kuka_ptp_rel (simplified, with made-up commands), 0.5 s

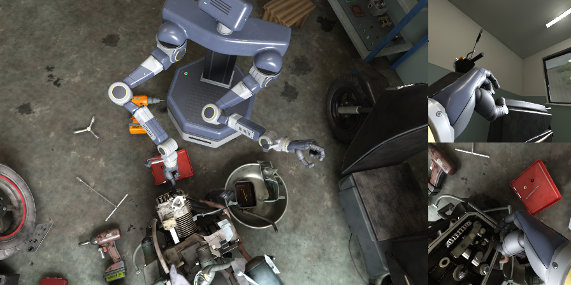R joints 27 75 -107 79 -119 47 21, 603 -49 288, 70 57 -43, -24 -38 -89, 16, tips 15 31 124, 24 62 125, 6 63 125, -10 40 64, -22 39 58. L joints -41 52 83 113 -35 15 14, 453 484 677, 66 75 4, 41 -31 -86, 12, tips 18 -28 106, 17 -66 108, 6 -43 74, -10 -40 66, -22 -39 60. Torso joints 23. Base. Camera 881 62 1641, -38 1 -92, -24 97 11

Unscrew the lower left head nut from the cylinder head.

R: PTP_REL {A1 2.44, A2 -2.77, A3 5.02, A4 -3.67, A5 13.78, A6 -0.30, A7 -5.67}
R: GRIP(15.7)
R: SET_ring({ring_x 0.1, ring_y -0.4, ring_z 0.9})
L: GRIP(12.8)
